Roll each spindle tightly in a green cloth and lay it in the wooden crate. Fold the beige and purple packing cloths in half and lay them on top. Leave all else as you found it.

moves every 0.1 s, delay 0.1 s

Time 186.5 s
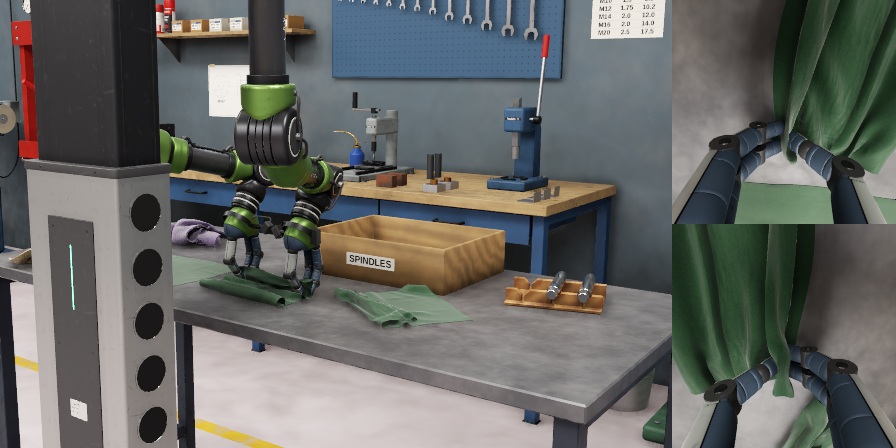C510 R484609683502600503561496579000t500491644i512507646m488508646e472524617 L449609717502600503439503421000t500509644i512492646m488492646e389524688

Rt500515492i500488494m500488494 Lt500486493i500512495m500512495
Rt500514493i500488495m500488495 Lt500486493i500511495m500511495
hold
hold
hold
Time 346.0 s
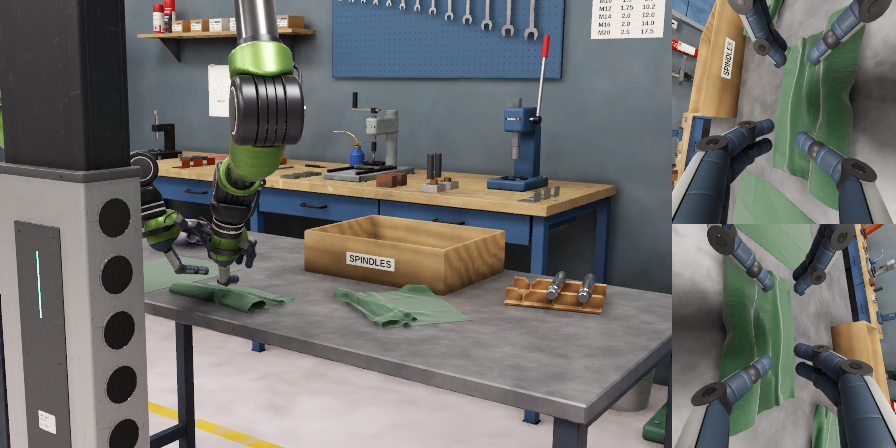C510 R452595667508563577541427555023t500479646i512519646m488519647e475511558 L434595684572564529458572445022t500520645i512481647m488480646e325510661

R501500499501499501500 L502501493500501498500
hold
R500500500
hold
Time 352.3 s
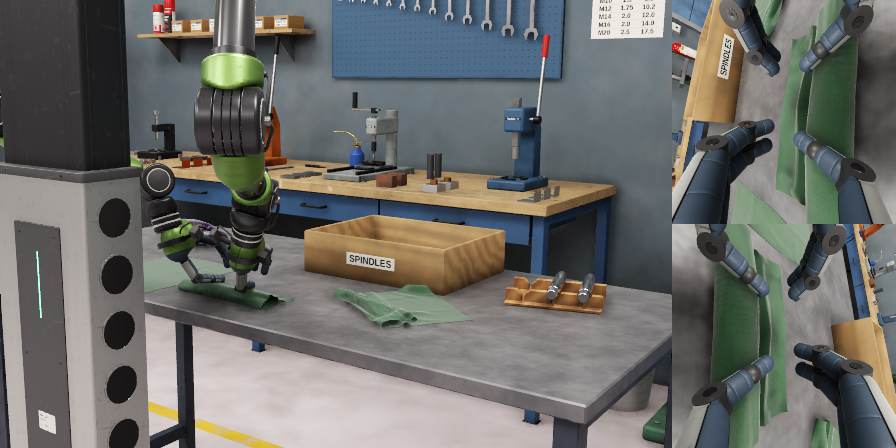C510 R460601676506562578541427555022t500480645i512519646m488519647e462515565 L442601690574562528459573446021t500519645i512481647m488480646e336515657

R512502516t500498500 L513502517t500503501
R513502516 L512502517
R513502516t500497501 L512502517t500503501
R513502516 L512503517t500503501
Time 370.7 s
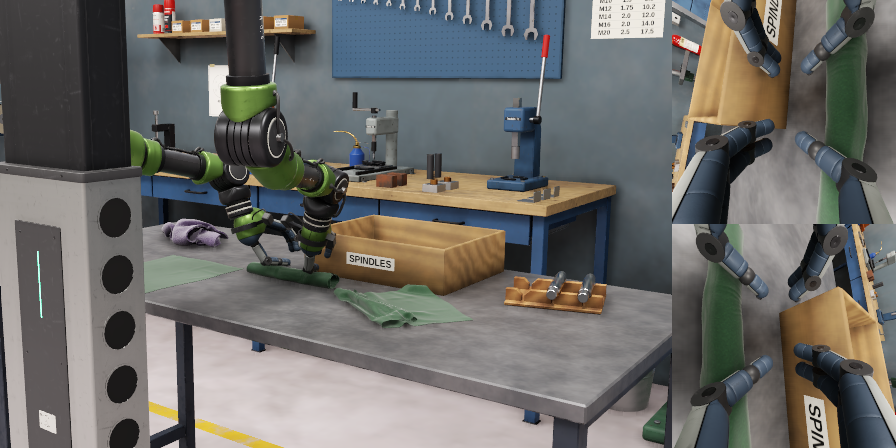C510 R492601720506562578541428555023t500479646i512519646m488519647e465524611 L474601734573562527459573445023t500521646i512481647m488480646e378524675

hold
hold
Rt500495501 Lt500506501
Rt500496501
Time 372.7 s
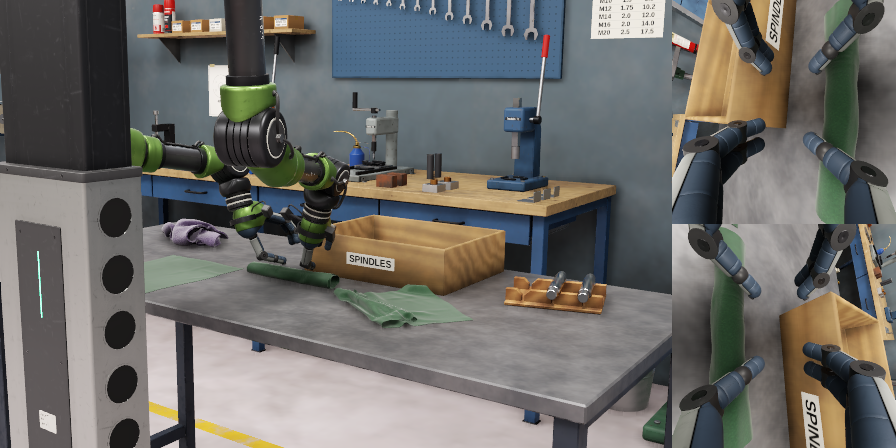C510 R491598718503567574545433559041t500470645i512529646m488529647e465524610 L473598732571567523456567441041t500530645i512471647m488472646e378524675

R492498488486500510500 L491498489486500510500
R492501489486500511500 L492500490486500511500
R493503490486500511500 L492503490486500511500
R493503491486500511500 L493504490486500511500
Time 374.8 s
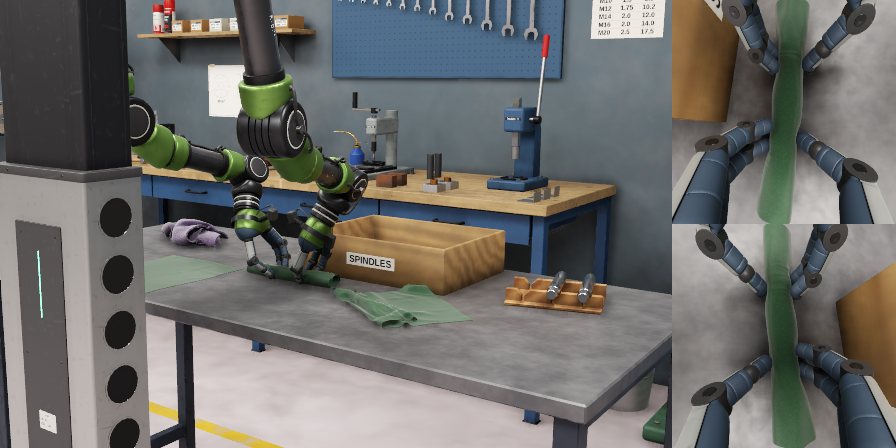C510 R485607710480588544558474577024t500479646i512520647m488521648e472522626 L467608724548588493442526423025t500521646i512480647m488479647e391522687

Rt500522490i500483494m500482493 Lt500480492i500516494m500516494
Rt500528486i500478491m500476490 L500501499t500473487i500523491m500523491
Rm500476491
Rt500527487
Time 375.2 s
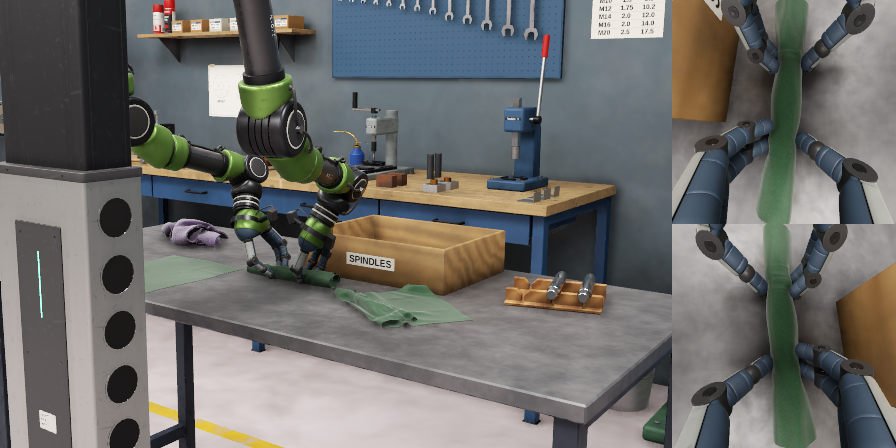C510 R485608710480588544558474577022t500481645i512520646m488521647e473522626 L467608724548588493442526423023t500520645i512480647m488479646e391522687

hold
hold
R500498499 L500498499
R500495499t500507498i500494498m500492497 L500494499
R500490499t500516494i500486496m500484495 L500489499
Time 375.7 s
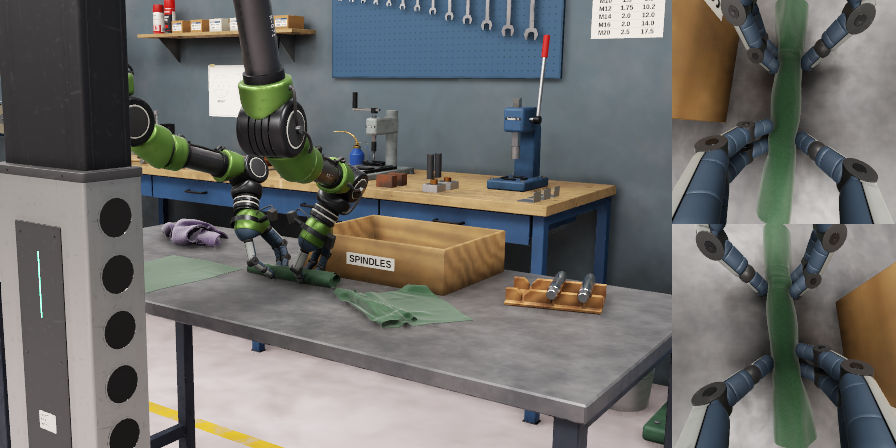C510 R485607710480588544558474577022t500481645i512520646m488521647e472522626 L467608724548587494442526423023t500520645i512480647m488479646e391522687

R500484500t500521490i500482493m500480492 L499484499t500477490i500520493m500521493
R499479500t500516494i500487496m500485495 L499480499t500483493i500515495m500516495
R499477499501500499500t500510496i500494498m500489496 L498477499t500483494i500514495m500515495
R498477498502500499500t500504499m500493498 L498475499502500499500t500486495i500511496m500513496
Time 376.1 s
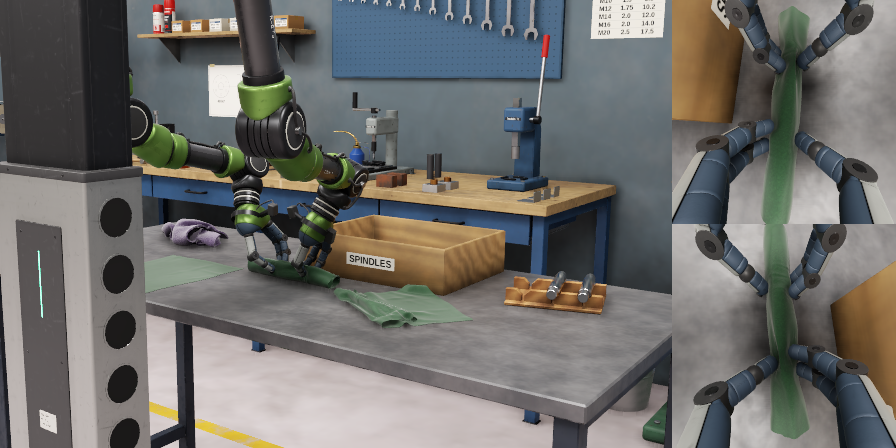C510 R486604710480588544558474577006t500489642i512510643m488515645e472522625 L467604724548588494442526423021t500520645i512482646m488479647e390522686

R499477498503500498500t500501501i500499501m500497500 L499474499503500498500t500483493i500512495m500515495
R499476499503500498500 L499475499504500497500t500481492i500513495m500517494
R499477499503500497500t500504499i500496499m500496499 L499476499503500497500t500480492i500511496m500519493
R499479499503500497500t500491504i500506503m500506503 L499477499503500497500t500479490i500510496m500523491
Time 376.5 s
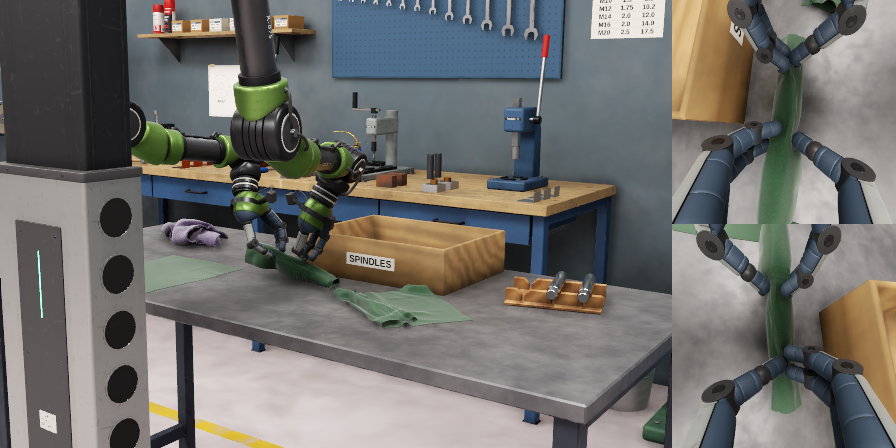C510 R485596710482587546558471576000t500494641i512508644m488508643e470523621 L467596724549587496442529423013t500516643i512491643m488478647e387523683

R499485499t500491505i500506503m500506503 Lt500479490m500524491
L499491499i500507498m500521492
L500498499t500491497
L500500500t500493498i500507498m500506498
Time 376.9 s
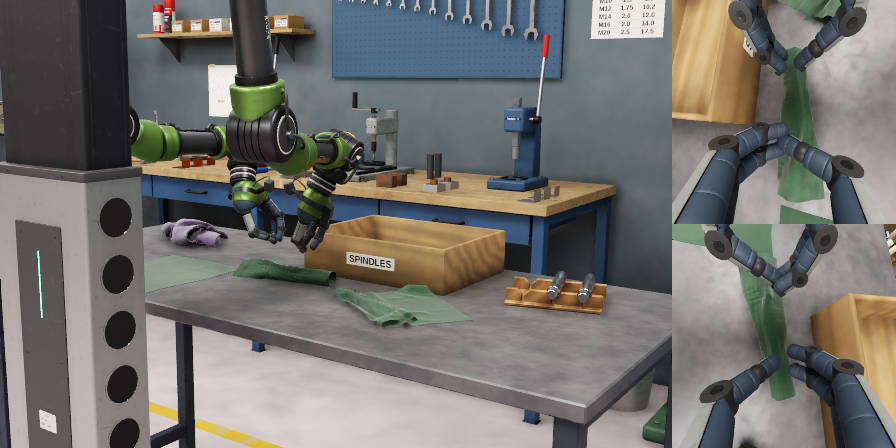C510 R485591710484586548557468575008t500487645i512512646m488512646e469523618 L467590724551586498443532424000t500502638i512496641m488496641e385523681

L500500499t500512507i500493504m500492505
L499499499t500513507i500490505m500491505
Li500491504
hold
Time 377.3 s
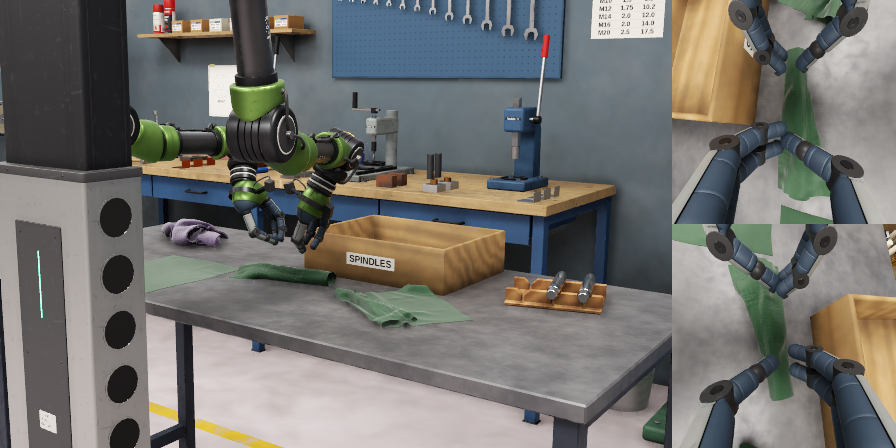C510 R485591710484586548557468576009t500486646i512513646m488512646e469523618 L467591724551586498443532424000t500509643i512492645m488491645e385523681

hold
Li500499500
hold
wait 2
R499502500t500492499i500509500m500509500 L499502500t500508500i500492500m500492500
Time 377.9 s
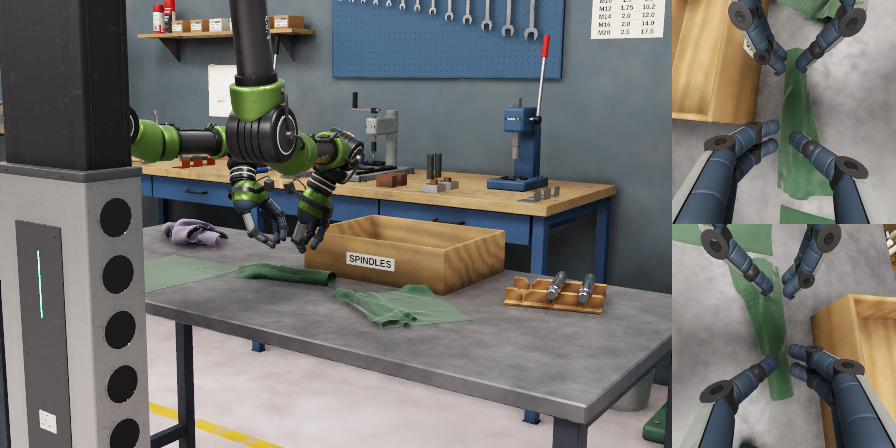C510 R485591710484586549557468576009t500486646i512513646m488512646e469523618 L467590724551586498443532424010t500514646i512487647m488487647e385523681

R499504501499500501500t500483499i500517500m500517500 L499505501499500501500t500516500i500484500m500484500
R499508503498500502500t500483500i500517500m500517500 L499509503498500502500t500517500i500483500m500483500
R499511504497500503500t500489500 L499511504496500503500
R499515505496500503500 L498514506496500503500
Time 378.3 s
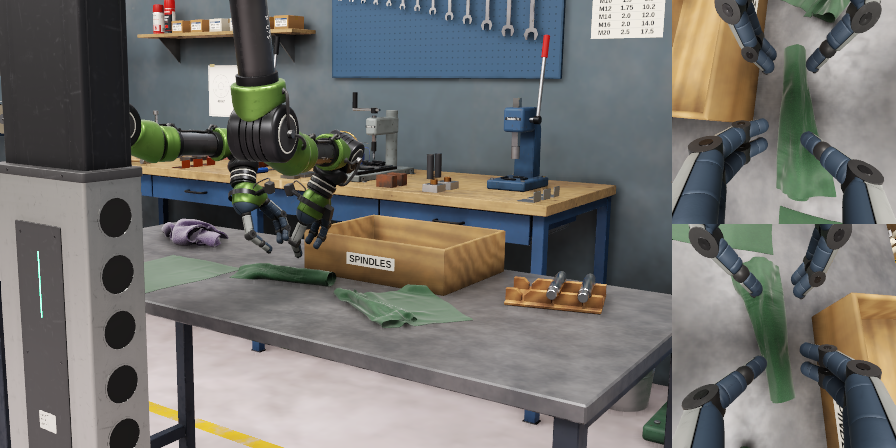C510 R485592710483586547558470576039t500471645i512528647m488527646e469523620 L467592725550586497443530424039t500529646i512473647m488473647e386523682

R498517506495500504500 L498517506495500503500
R498518506495500504500 L498518505496500503500
R498518505496500503500 L498519504496500503500
R499519502497500503500 L499519503496500503500
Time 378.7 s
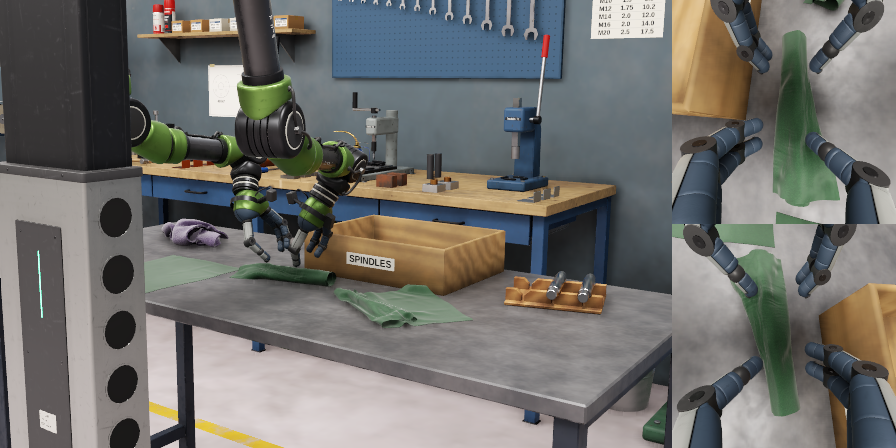C510 R485597712480588543559475577045t500468645i512531646m488531646e472522625 L466597726548588493442525422046t500532646i512469647m488469647e389522686

R499518501497500502500 L499519501497500503500
R500518500497500502500 L500517500497500502500
R500516500 L500516499498500502500
R500513499498500501500 L500513500
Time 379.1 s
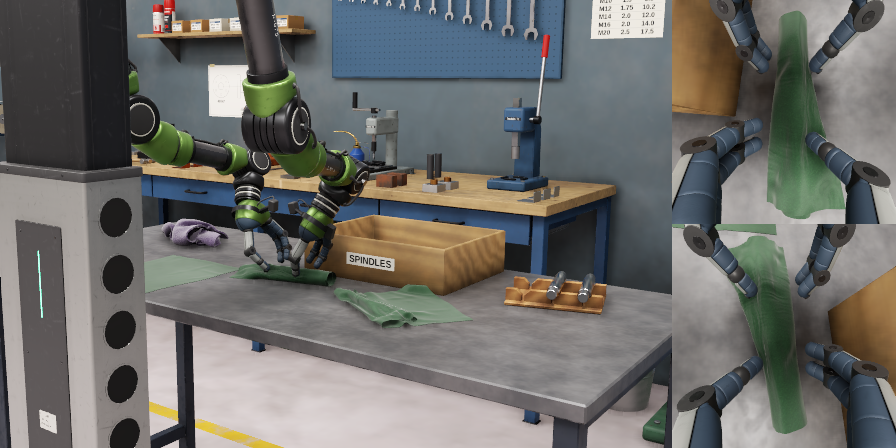C510 R485604713477589540559481578045t500468645i512531646m488531646e474520631 L466604727545589489441519421046t500532646i512469647m488469647e393521690

R500510500499500501500 L500510500499500501500
L500506500
hold
hold
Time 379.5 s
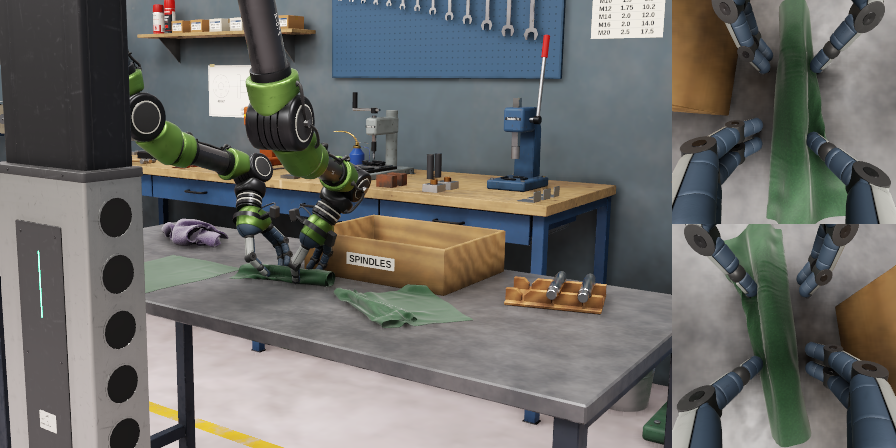C510 R485608713476589538559482578045t500468645i512531646m488531646e476519634 L466607727544589487441518421046t500533646i512469647m488469647e396520693

L499500499t500499500
hold
hold
R498500496t500504500i500495500m500495500 L497500496t500495500i500505500m500505500
R495500492 L494500492
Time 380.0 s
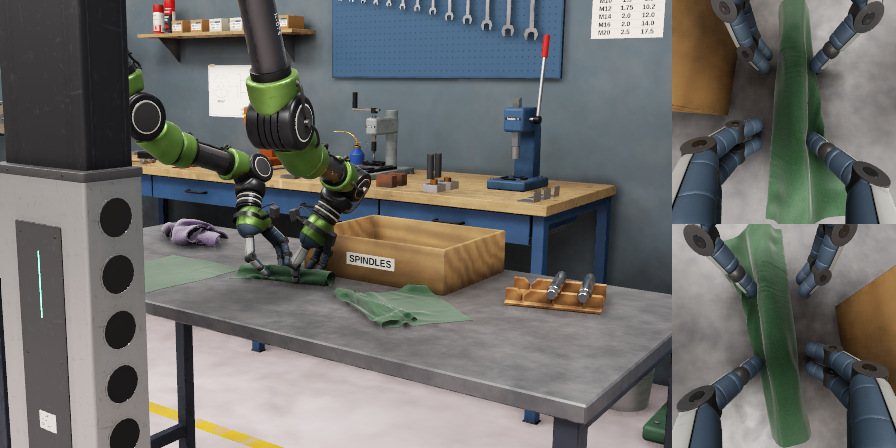C510 R485608713476589538560482578045t500468645i512531646m488531646e476519634 L466607727544589487441518421046t500532646i512469647m488469647e396520693

R491500486t500504500i500495500 L491500486t500495500i500505500m500506500
R487499481t500504500i500495500m500496500 L488500481t500498500i500502500m500502500
R484499477i500498500m500498500 L485499477t500496499i500504499m500504499
R482499474t500507498i500495499m500494499 L482499474t500492498i500506498m500506498
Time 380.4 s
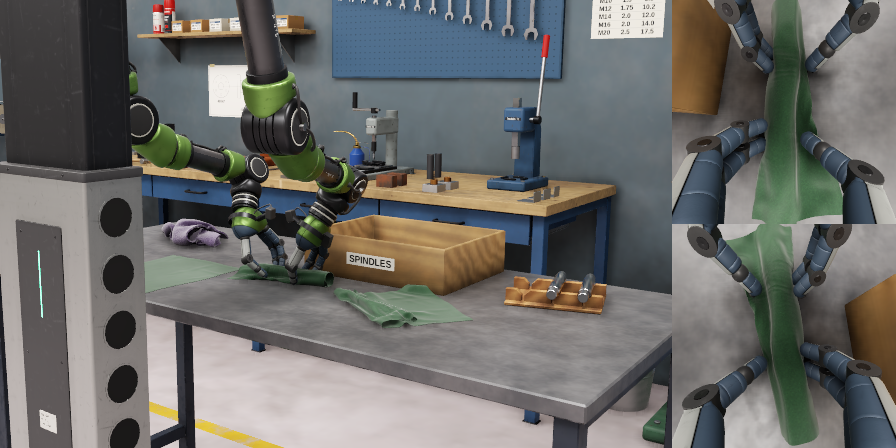C510 R482608709476589538560482578035t500474645i512525646m488526647e474521630 L463608723544589487441518421035t500526645i512474647m488474647e393521689

R481500473t500512497i500491498m500490498 L481499473t500494499i500505499m500506499
R481500472t500500501i500499500m500498500 L481500473t500496499i500504499
R481500473t500501501i500499500m500498500 L481500473t500497500i500503500m500504500
R481500473t500505499i500496499m500495499 L481500473t500498500m500503500
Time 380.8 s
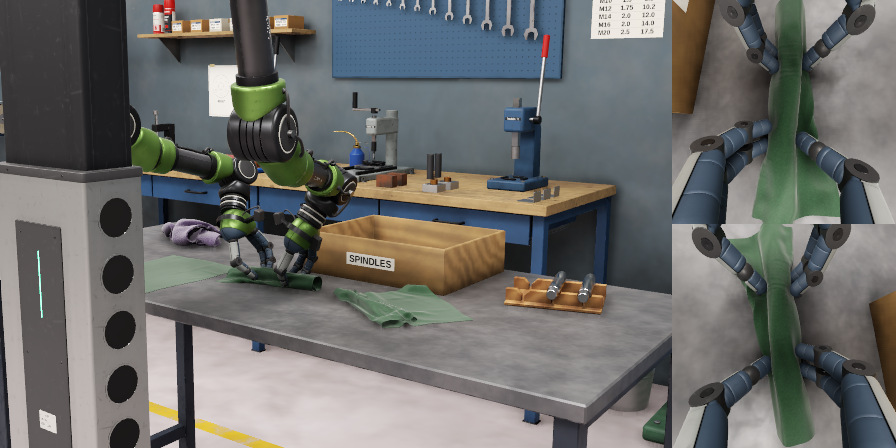C510 R476608701476589538560482578025t500479644i512521646m488522646e469523620 L457608715544589488441518421024t500520644i512479645m488478646e385523682

R481500473t500506498i500495499 L481500473t500500501i500501501m500502500
R480500473t500503499i500497500m500496499 L481500473
R480499473t500501500i500498500m500497500 L481500473t500499500i500501500m500503499
R480499473t500500501i500499500m500498500 L481499472i500502500
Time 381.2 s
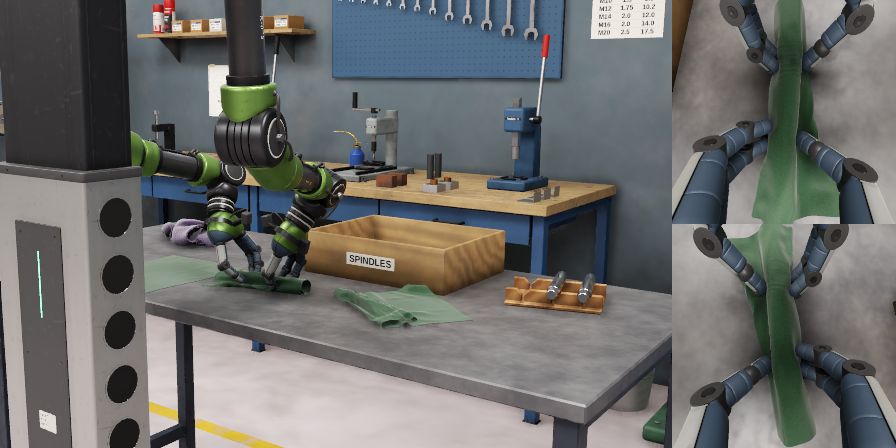C510 R470608692476589538560482578023t500481644i512520646m488522646e465524610 L451608706544589488441518421024t500521645i512480646m488479646e378524675

R481500472 L481499472i500501500
R481500473 L481500473t500499500m500502500
R481500473i500499500 L480500473
R481500473 L480500473t500500501
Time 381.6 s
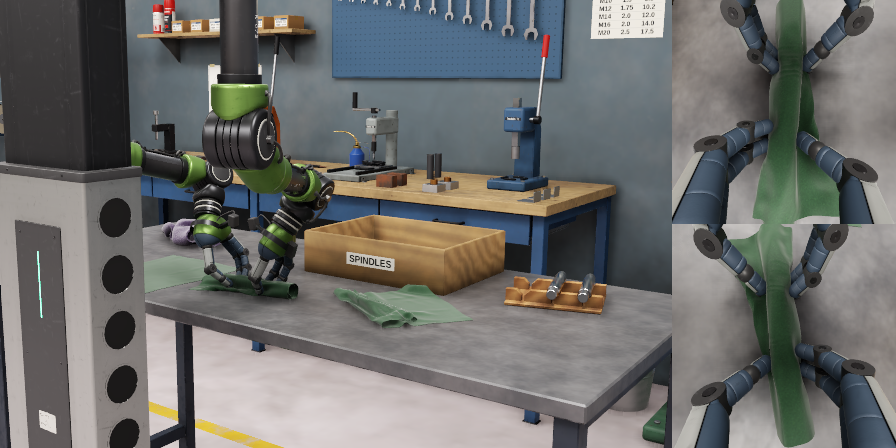C510 R464608684476589539560482578024t500480645i512520646m488522647e461524601 L445608698544589488441518421024t500521645i512480646m488479646e370524668

R481500472 L480500472
R481500473t500500499 L481500473
R482500474 L482500475t500499499
R483500476 L484500477
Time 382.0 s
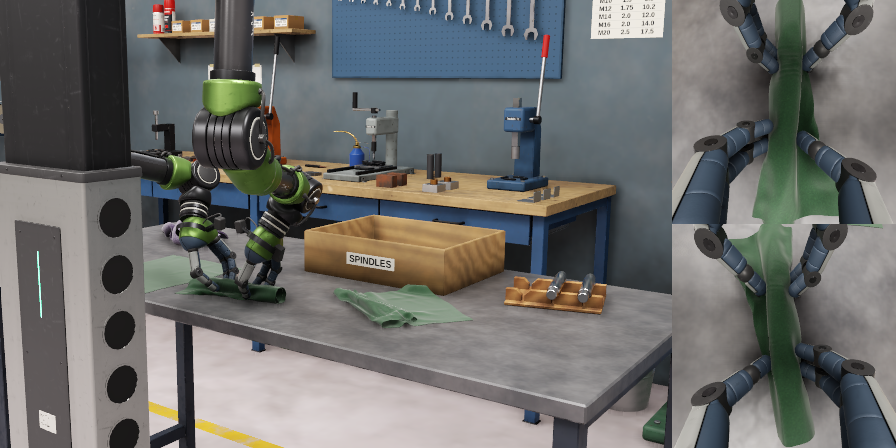C510 R459608676476589539559482578024t500480645i512520646m488522647e458523592 L440608690544589488441518421024t500521646i512480646m488479647e362523662

R486500481 L487500481
R490500485t500500501 L490500485t500499500
R494500491m500499500
L496500495
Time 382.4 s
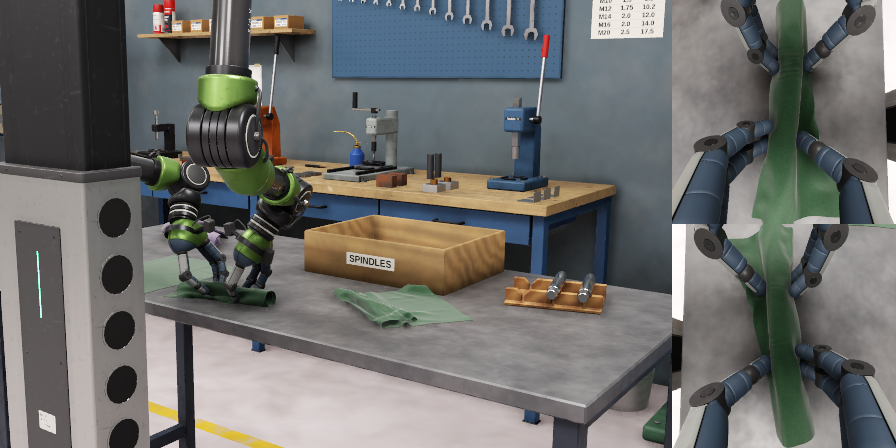C510 R454608669476589539560482578024t500479645i512520646m488522647e457522585 L435608683544589488441518421024t500521645i512480646m488479647e356522659

hold
hold
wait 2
Rt500499500i500501501m500500499 L500499500t500501500i500499500m500501500
Rt500496500i500504501m500502500 Lt500504500i500496500m500497500
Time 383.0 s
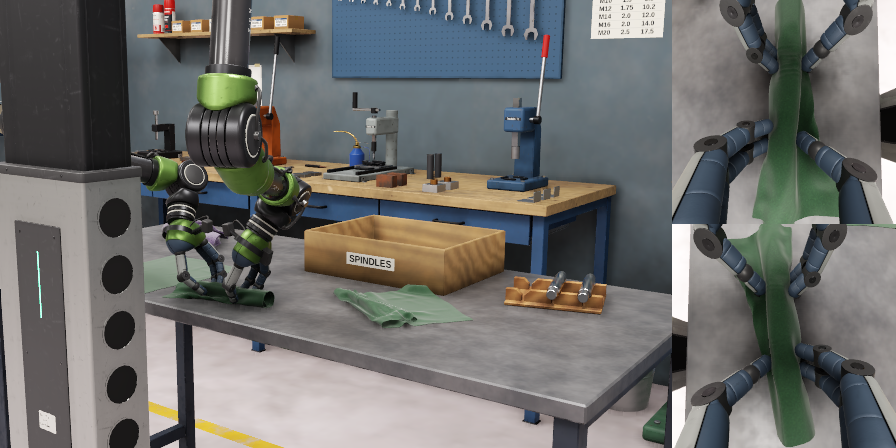C510 R453608668476589539559482578025t500479646i512520646m488522647e457522584 L435608682544589487441518421024t500521646i512480646m488479647e355522658

Rt500494500i500505500m500504500 Lt500506500i500494500m500495500
Ri500505500m500504500
hold
Rt500497500
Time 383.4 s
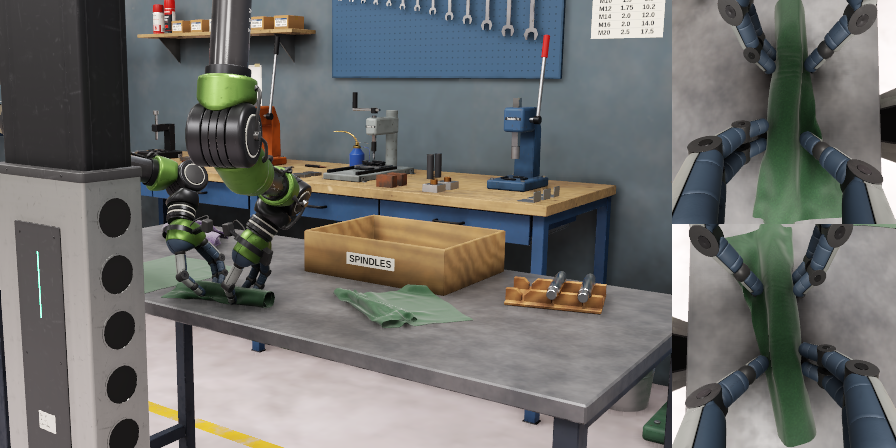C510 R453608668476589538559482578033t500474646i512525647m488525647e457522584 L435608682544589487441518421034t500526646i512475646m488475647e355522658

hold
R499499500 L500499499
R499495500 L500495499
R499490499 L500490499
R500483499501500499500t500501500 L499484499501500499500
R500480499503500498500t500501500 L499480499503500498500
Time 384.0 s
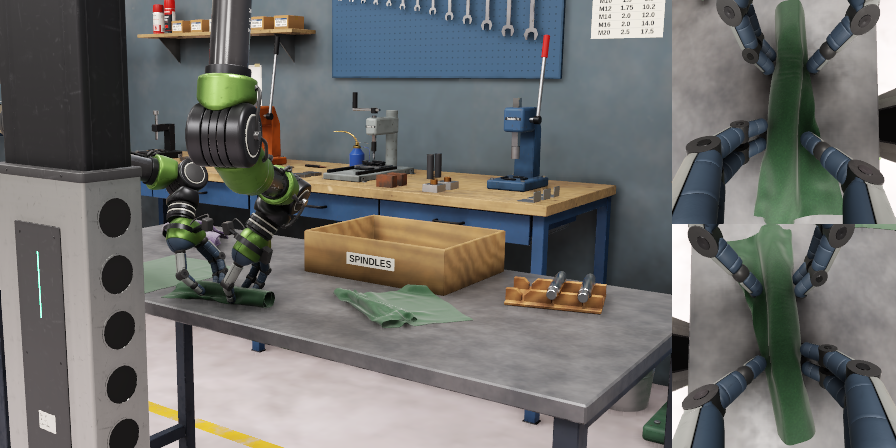C510 R453607668476589538560482578037t500472645i512526647m488526646e457522583 L435607682544589487441518421035t500527646i512474646m488474647e355521658

R500483500 L499484499
hold
hold
L500499500
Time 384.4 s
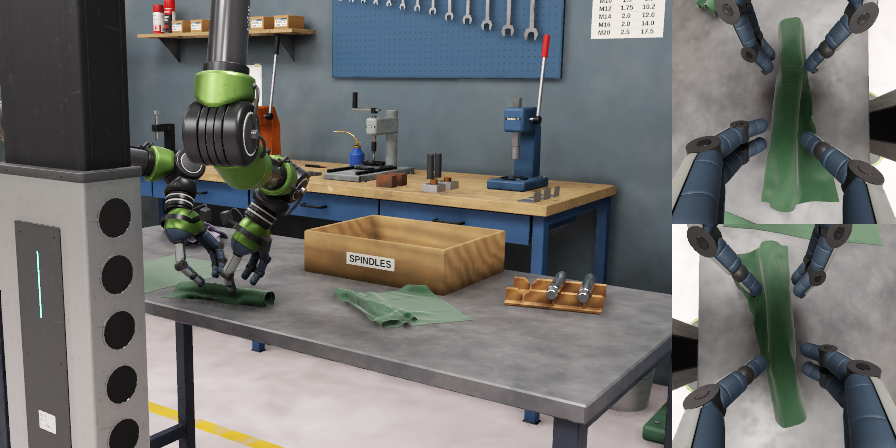C510 R453601668478589541559479578036t500473645i512526647m488526646e456521580 L434601682545589490441521422035t500527646i512474646m488474647e352521657

hold
hold
R500498499502500498500t500505500i500495500m500495500 L500498500502500498500t500495500i500505500m500505500
R500496500504500496500 L500496500504500497500
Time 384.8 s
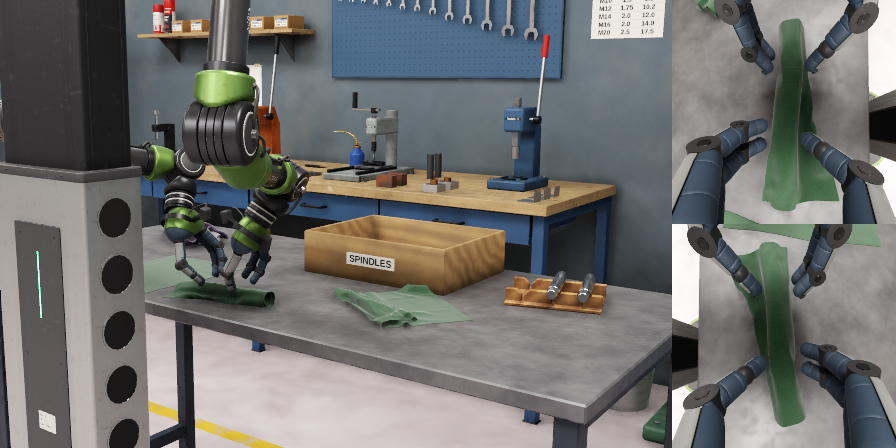C510 R453601668478589541559479578036t500473645i512526647m488526646e456521580 L435601682545589490441521422035t500527646i512474646m488474647e352520657

R500493500508500494500t500505500i500494500 L501493501508500494500t500495500m500505500
R500490502511500492500t500501500i500499500m500499500 L501490501511500492500t500497499m500503499
R500490502513500490500t500508498i500494498m500494499 L502490501513500490500t500489496i500508498m500509497
R501491503515500489500t500501500i500499500m500498500 L502491501515500489500t500496499i500503499m500503499
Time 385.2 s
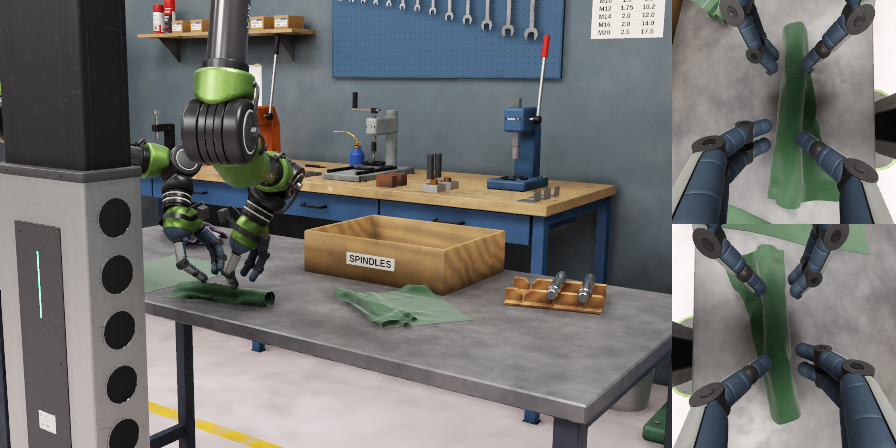C510 R454599669482587547558471576026t500478645i512521647m488522646e456520576 L435599683550587496443529423025t500522645i512479646m488479647e348519655

R501495502516500488500t500507498i500494499m500495499 L502494502516500488500t500491497i500507498m500507498
R502497502517500488500t500498501i500501501m500500501 L502497502516500488500t500505502i500498501m500497501
R502499503517500488500 L502499502516500487500
R502500502516500488500 L502501502516500487500m500496502
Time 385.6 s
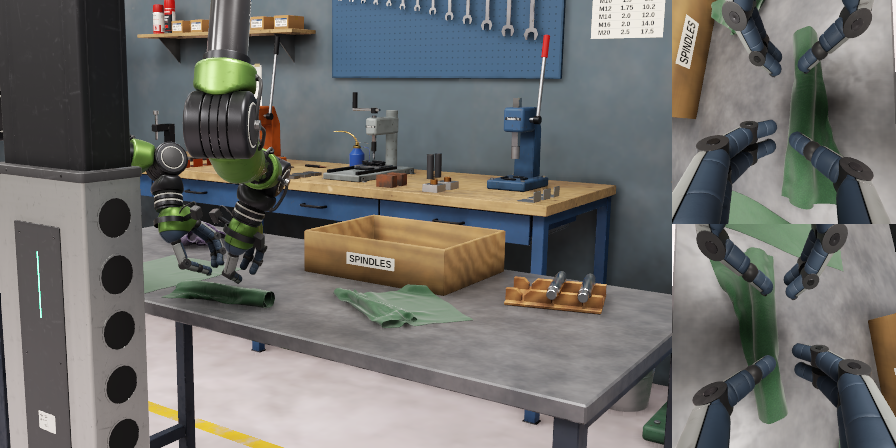C510 R454597670493579561553451570017t500483644i512517646m488518646e458516567 L436597684560579510447549430012t500514643i512484645m488485645e339516654

R502502502516500487500m500501500 L502502502517500487500
R501503502516500488500 L501503502516500488500
R501507501512500491500 L501506502512500491500
R501510502508500495500 L501510502507500494500
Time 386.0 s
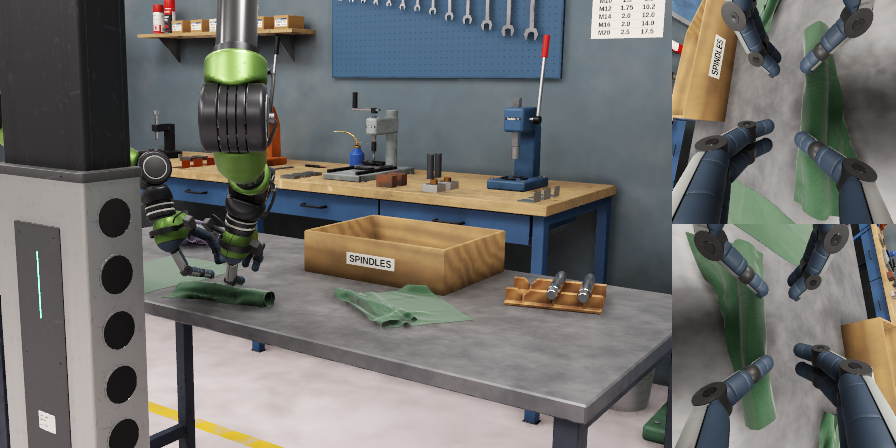C510 R455597671503567574544433559022t500480645i512519647m488519647e465514561 L437597685570567524456567441022t500520645i512481646m488481647e331513657

R501511501 L501511501
R501510501 L500511501
R502507502 L502507503
R504505504 L504505505
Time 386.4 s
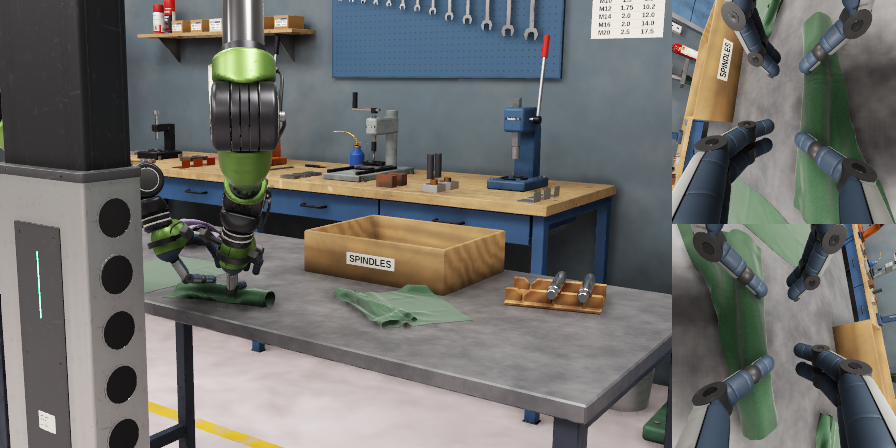C510 R456600672506561579541427554020t500482645i512519647m488520647e467513561 L437600685574561528459573445021t500519645i512481646m488481647e330512659

R507504509t500495501 L507503510
R510504513t500493502 L510503513t500505502
R512504516t500492502 L511503516t500506502
R513503516t500492502 L512503517t500507502
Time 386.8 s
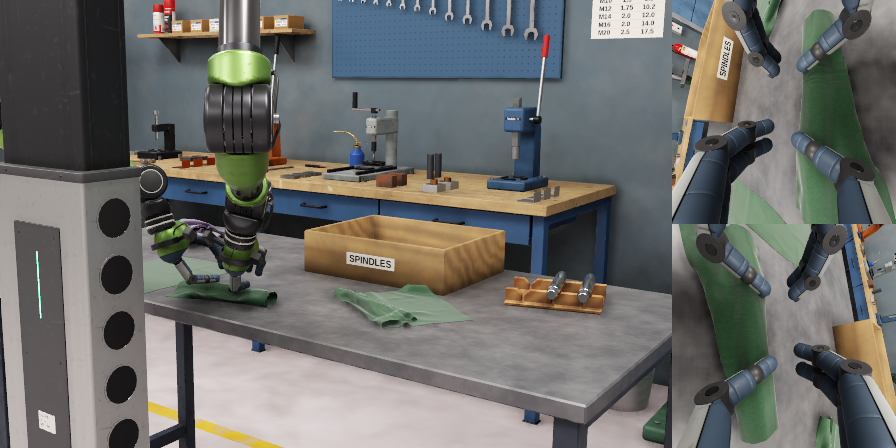C510 R457601674506561579541426554018t500484644i512519647m488520647e465514563 L439601688574561528460573445018t500517644i512481646m488481647e333514658

R513503516t500491503 L512503517t500508502
R513503516t500490503 L513504517t500508502
R513504516 L513504517t500509503
R514504517t500491502 L513504518t500509503
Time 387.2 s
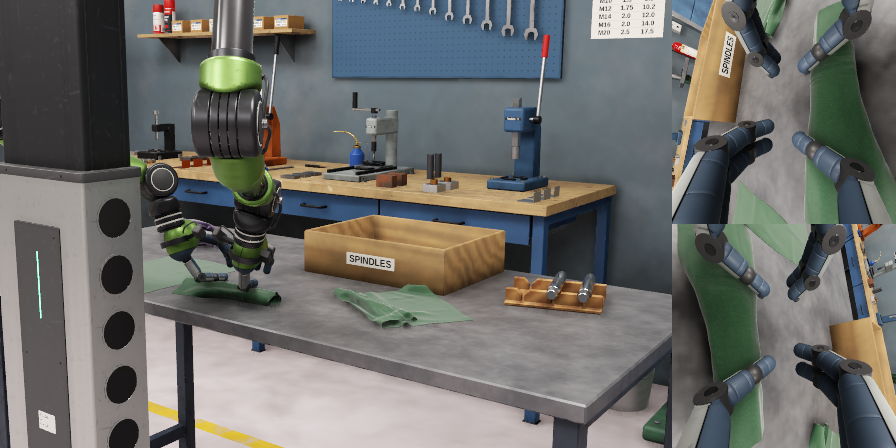C510 R461601679506561579541427554020t500482645i512519647m488520647e460516568 L442601692574562527459573445019t500517644i512481646m488481647e339516655

R514504517t500491502 L513504518
R513504517t500491502 L512504517t500508502
R511504514 L510503514t500508501
R508504510t500493501 L507503511
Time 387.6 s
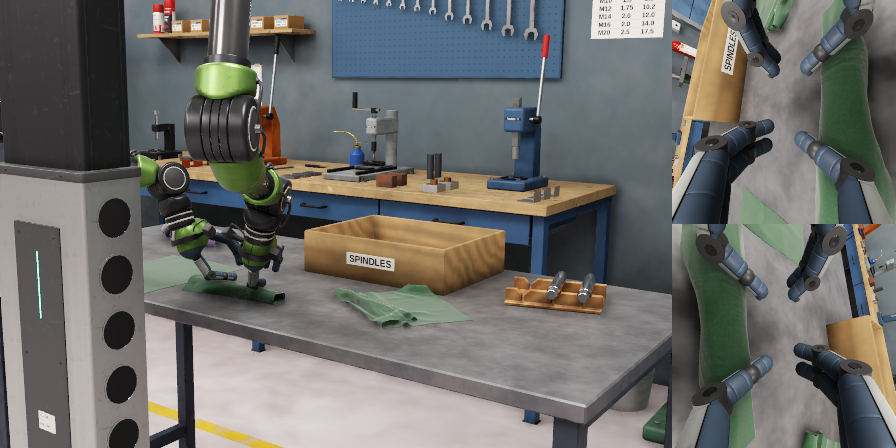C510 R465601685506562578542427554023t500479646i512519647m488520647e458519573 L447601699574562527459573445022t500521646i512481646m488481647e345518655

R505503506 L504503506
Rt500495500
Rt500496500 Lt500503500
Rt500497500 Lt500502500
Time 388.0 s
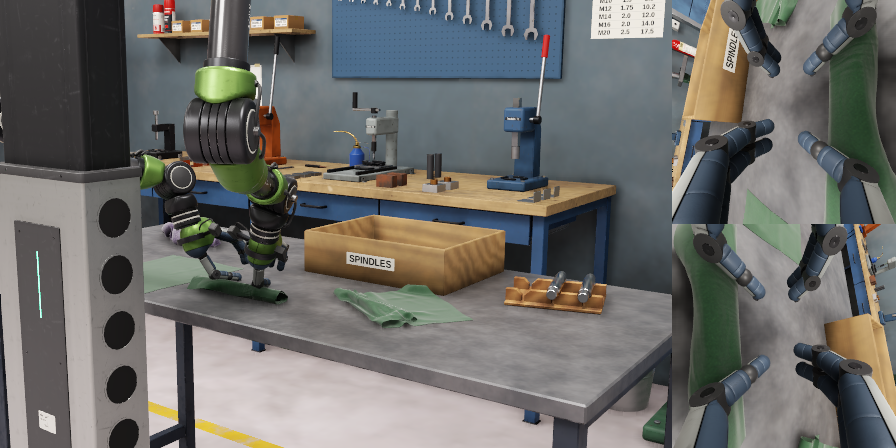C510 R467601688506562578542428555026t500476647i512519647m488520647e457520576 L449601701573562527459573445026t500524646i512481646m488481647e348519656

R501504500t500498500 Lt500501500
Rt500499500 Lt500501500
Rt500499500 Lt500501500
Rt500499500 Lt500501500
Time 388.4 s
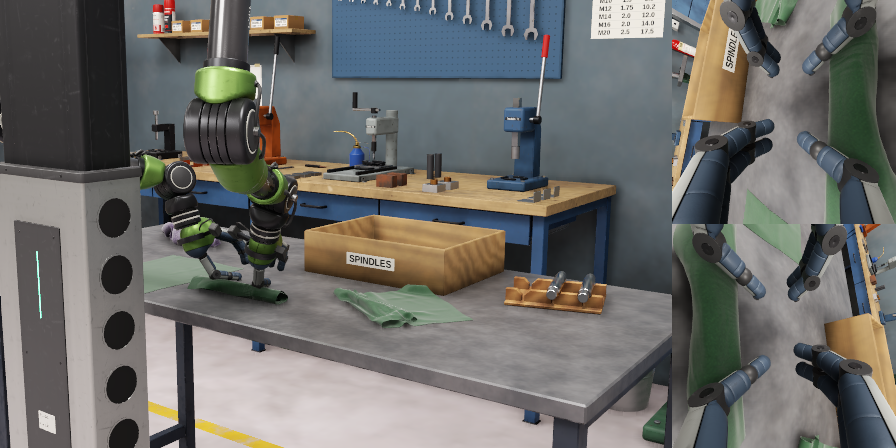C510 R467601688506563578542428555025t500477646i512519647m488520647e457520576 L449601701573562527459573445025t500523646i512481646m488481647e348519656

Rt500499500 Lt500501500
R501502500t500499500 L500502500t500500501
R501499500t500499500 L500498500t500500501
R500495499t500499500 L499494499t500501500
R498491496t500500501 L498490496t500500499
R495489493t500501500 L495489493t500499499
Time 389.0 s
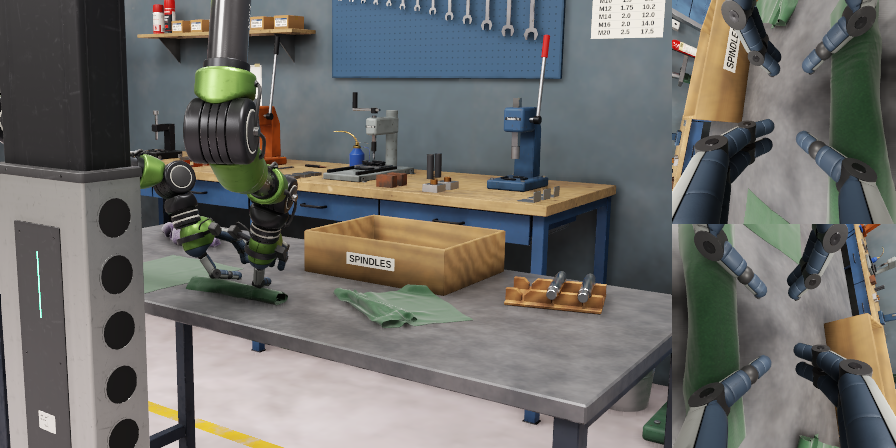C510 R467601687506562578542428555025t500477646i512519647m488520647e457520576 L449601701573562527459573445024t500522646i512481646m488481647e347519656

R491491488t500502500 L491491488
R488495484 L488495485t500499500
R486499482 L486499482
R486501482 L487501483
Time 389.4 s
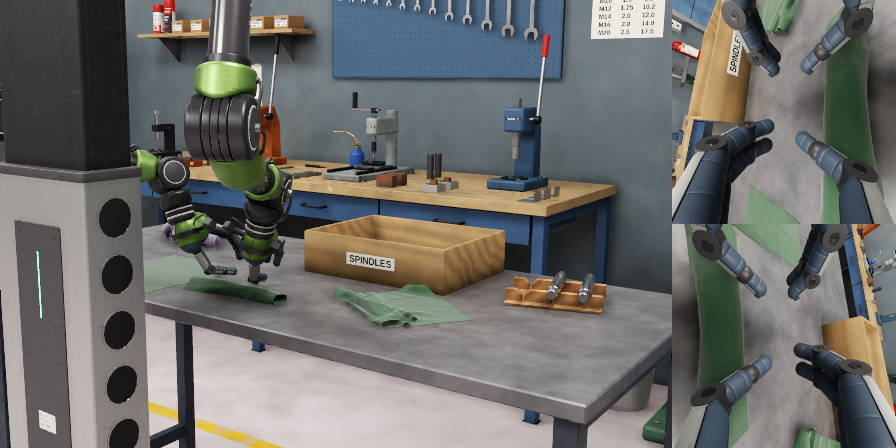C510 R465598684506562578541427554023t500479646i512519647m488520647e458518571 L446598697574562527459573445023t500521645i512481646m488481647e343518655

R489504487 L489504486
R493507491 L493506491
R497509496 L496509495
R499509498 L499509498
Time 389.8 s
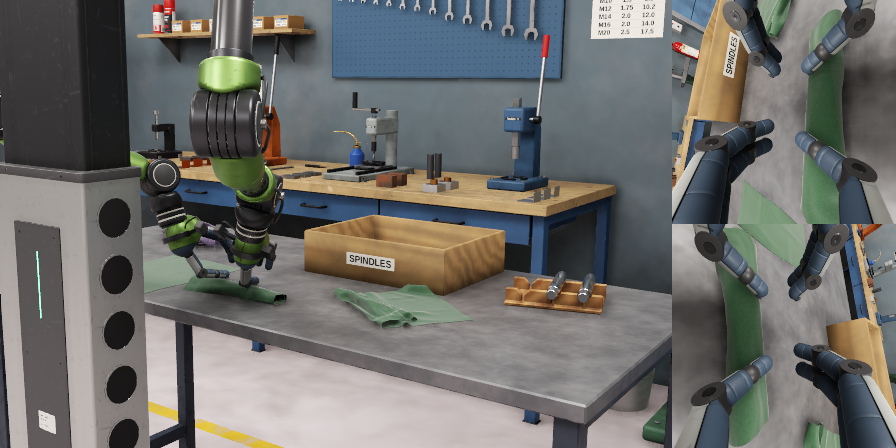C510 R461599679506562579541427554023t500479646i512519647m488520647e460516567 L443599693574562528459573445023t500521645i512481646m488481647e338516655

R501506502 L502507502
R504504505 L504504505
R508503510 L507503510
R511503513t500496501 L510503513t500504501
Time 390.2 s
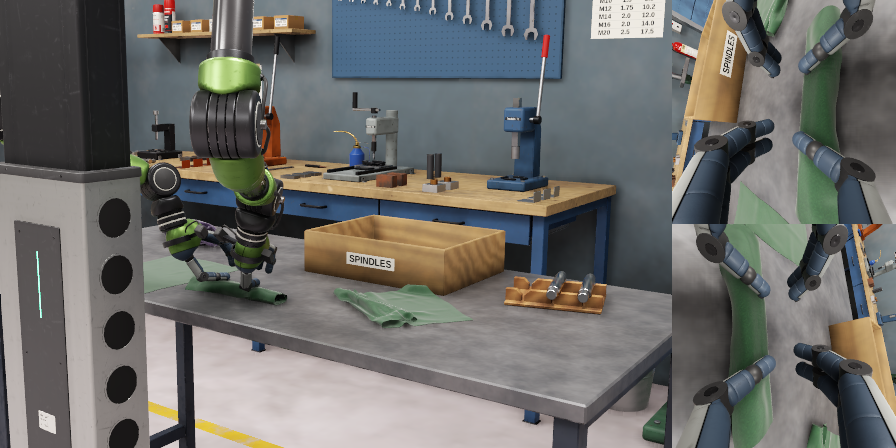C510 R462601680506561579541427554020t500482645i512519647m488520647e460517568 L444601694574561527459573445020t500518645i512481646m488481647e339516655

R512503516t500495501 L512503516
R513503517 L513503518t500505502
R514504518t500494502 L513504518t500506502
R514504518t500493502 L514504519t500507502
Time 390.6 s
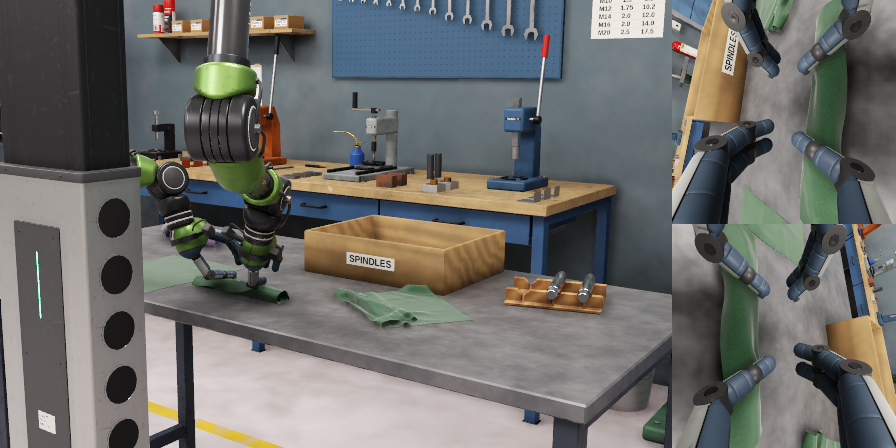C510 R465601685506562578542427554019t500483644i512519647m488520647e458518572 L447601698574562527459573445019t500517644i512481646m488481647e344518655

R514505517t500492502 L513505518t500508502
R513504517t500492502 L512504517t500509502
R513503517t500492502 L512503517t500509502
R512503515 L512503516t500509502
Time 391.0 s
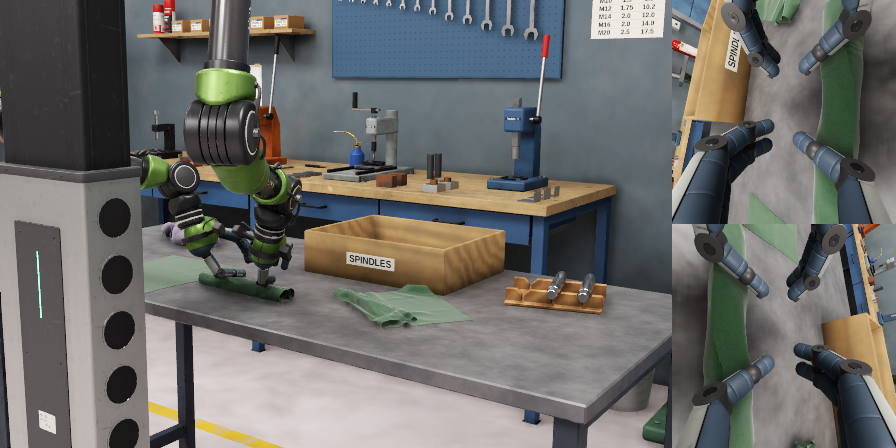C510 R470601691506562578542427555022t500481645i512519647m488520647e457520578 L452601704574562527459573445021t500519645i512481646m488481647e350520656

R511503513t500493501 L510503514
R508503510 L507503511
hold
Rt500497500 Lt500504501
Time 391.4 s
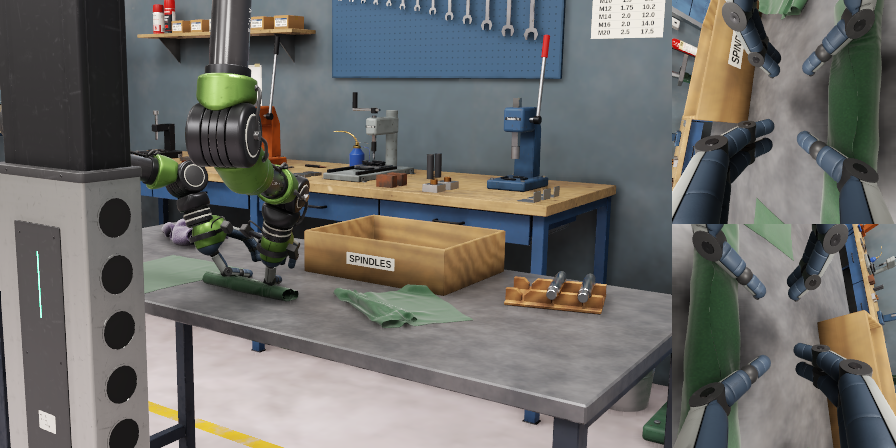C510 R473601695506562578542427555026t500476646i512519647m488520647e457522583 L455601708573562527459573445025t500523646i512481646m488481647e354521658

Rt500499500 Lt500503500
Lt500502500
Rt500501500 Lt500501500
Lt500501500
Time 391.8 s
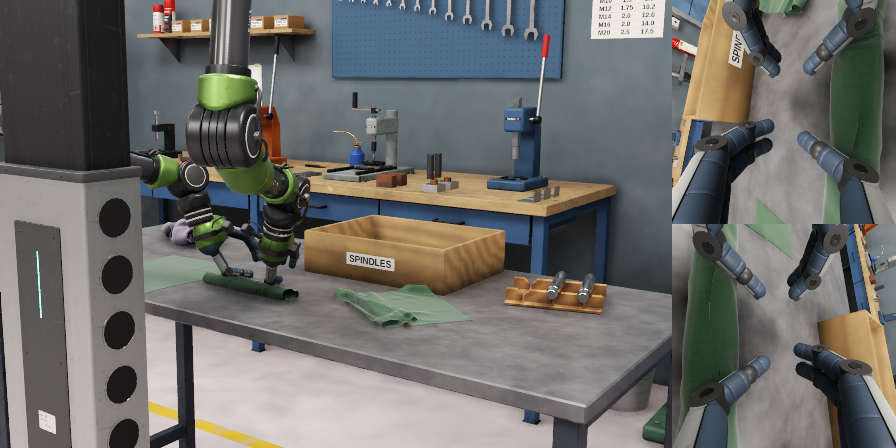C510 R473601695506562578542428555026t500476646i512519647m488520647e457522584 L455601709573562527459573445025t500523646i512481646m488481647e355522659

Lt500501500
R500500500t500500499 L500500500t500501500
R500496499 L499496499t500501500
R498492497 L498492497t500500501
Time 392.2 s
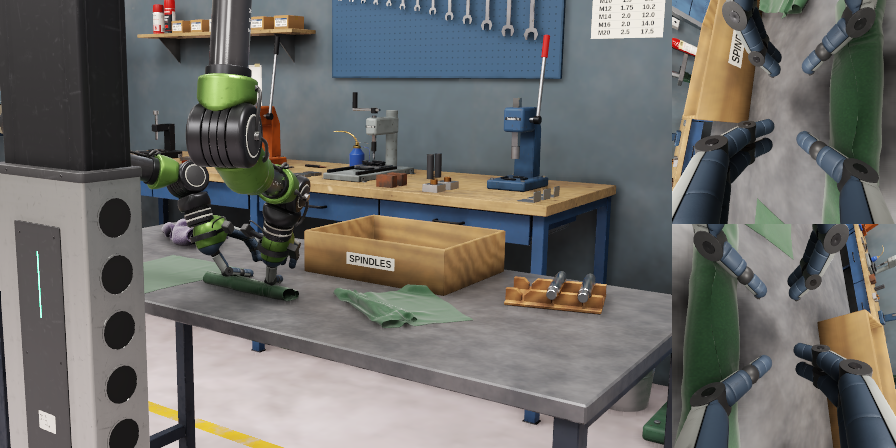C510 R473601695506562578542428555024t500478646i512519647m488520647e457522584 L455601709573562527459573445024t500523646i512481646m488481647e355522659

R496488495t500500501 L496489495t500499500
R493489490t500501501 L493489490
R490493486t500502500 L490493486t500498499
R487497483 L487497482
